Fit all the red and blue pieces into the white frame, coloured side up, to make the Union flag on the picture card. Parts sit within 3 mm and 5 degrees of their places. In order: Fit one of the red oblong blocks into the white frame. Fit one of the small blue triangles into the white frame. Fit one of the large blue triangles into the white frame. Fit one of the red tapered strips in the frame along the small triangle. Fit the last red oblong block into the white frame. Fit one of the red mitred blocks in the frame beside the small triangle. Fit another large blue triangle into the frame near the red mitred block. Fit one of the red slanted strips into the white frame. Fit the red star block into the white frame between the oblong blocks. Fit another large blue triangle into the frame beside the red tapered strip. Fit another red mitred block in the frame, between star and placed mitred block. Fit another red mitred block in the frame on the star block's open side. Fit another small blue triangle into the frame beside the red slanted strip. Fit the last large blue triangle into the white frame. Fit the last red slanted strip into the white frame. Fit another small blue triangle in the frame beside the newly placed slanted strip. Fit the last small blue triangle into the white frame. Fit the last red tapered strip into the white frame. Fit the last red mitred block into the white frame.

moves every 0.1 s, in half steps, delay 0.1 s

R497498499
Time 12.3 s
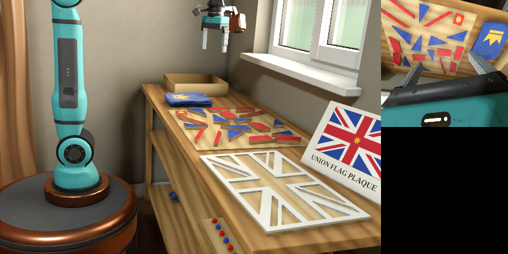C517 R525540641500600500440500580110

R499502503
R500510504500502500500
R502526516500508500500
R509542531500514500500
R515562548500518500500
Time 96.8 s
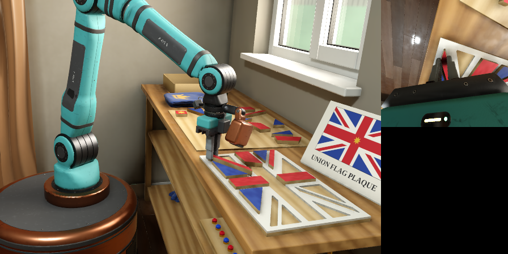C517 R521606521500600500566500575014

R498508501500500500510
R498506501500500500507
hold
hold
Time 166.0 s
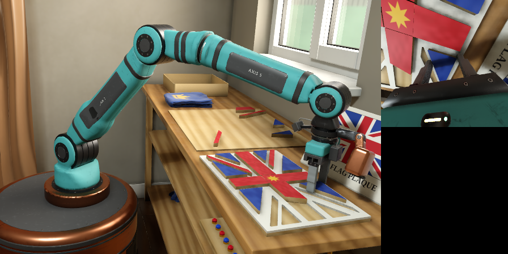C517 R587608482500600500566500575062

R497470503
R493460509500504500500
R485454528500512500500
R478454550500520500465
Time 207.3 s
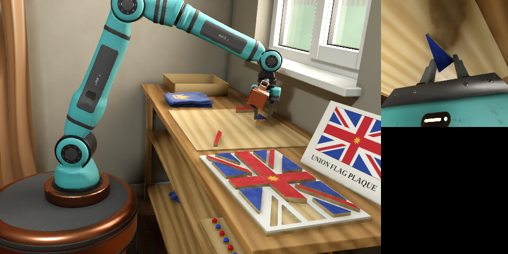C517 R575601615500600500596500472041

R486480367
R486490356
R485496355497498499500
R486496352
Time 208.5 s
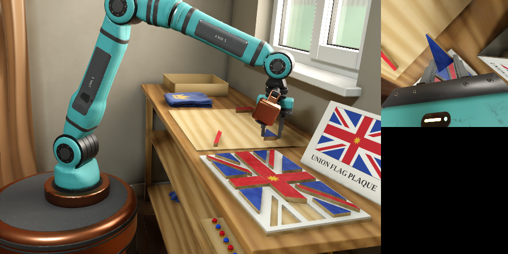C517 R570597549500600500596500473041

R487496354
R487498354
R487496354
R485498355
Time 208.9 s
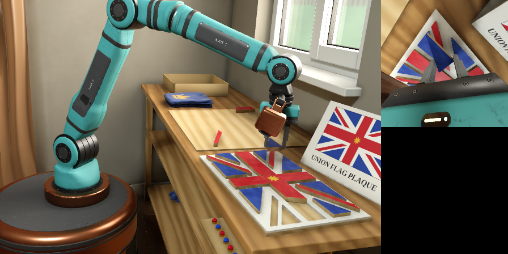C517 R567597522500600501597500474041

R485496353
R485498353
R485496353
R485498355
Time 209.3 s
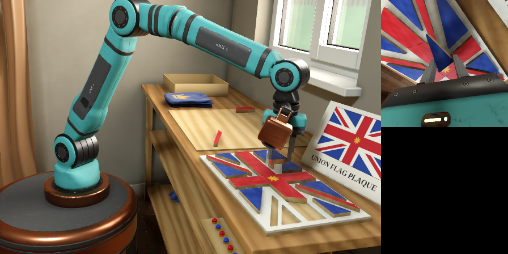C517 R565597498500600501597500474041

R487498354
R485498355
R485500355
R485502359498498501500
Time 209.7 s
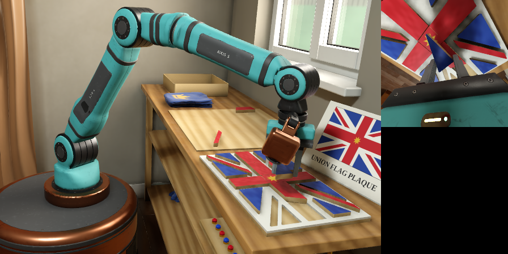C517 R563597473500600501597500474041

R487506369
R488510382
R490514402
R491516426
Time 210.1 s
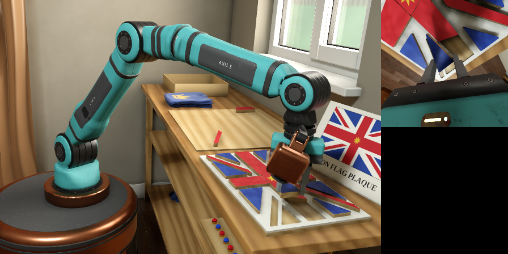C517 R561598453499600500597501475041

R493516451
R495514472
R499510487
R498506494
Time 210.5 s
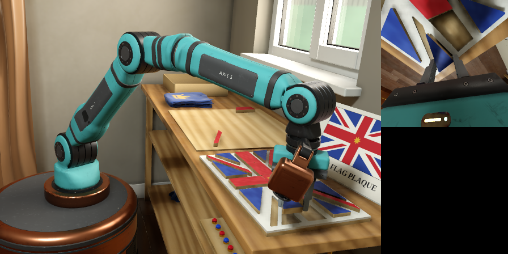C517 R560602441499600500597501475041

R497504499
hold
R498498501
hold
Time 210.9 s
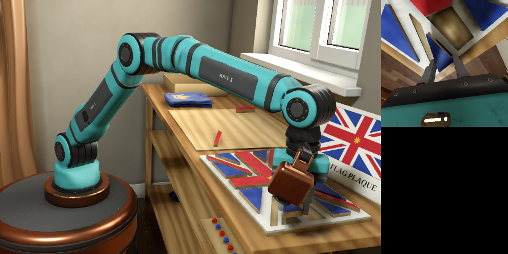C517 R560603440499600500597501475041

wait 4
R498502501499496498500
R498508501499494498500
R498512501
R496514502
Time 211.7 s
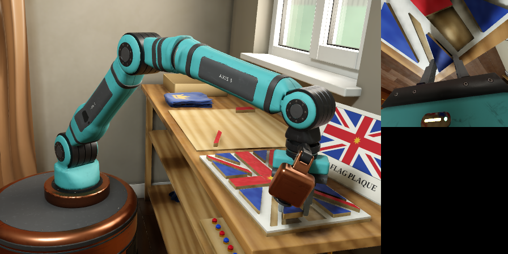C517 R560604440500600500597500477041

R496514502
R496514502
R498512501
R498510501500500500510
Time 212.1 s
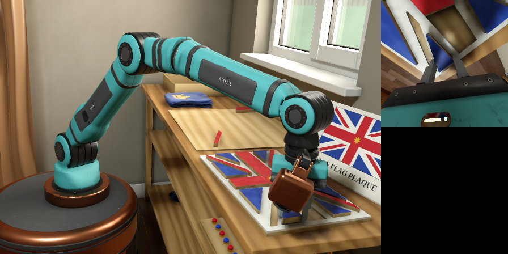C517 R560607440500600500597500478041

R498504501500500500507
hold
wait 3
R498490501
R498482501
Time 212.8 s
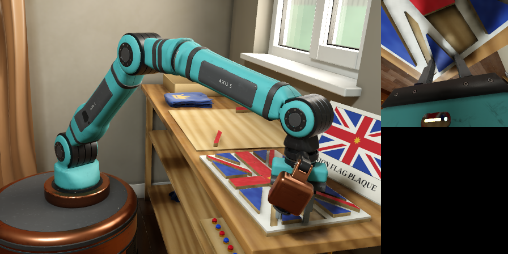C517 R560608440500600500597500478048

R497470503
R495462509
R492456527
R487454553500498500479
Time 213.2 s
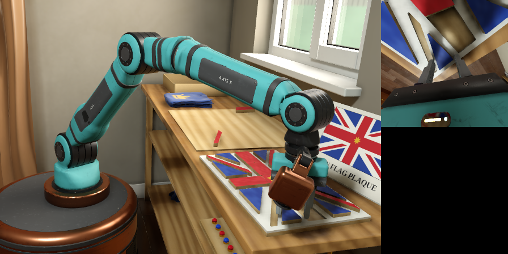C517 R560605441500600500597500478048

R481458584
R476468609
R471480624
R471488633
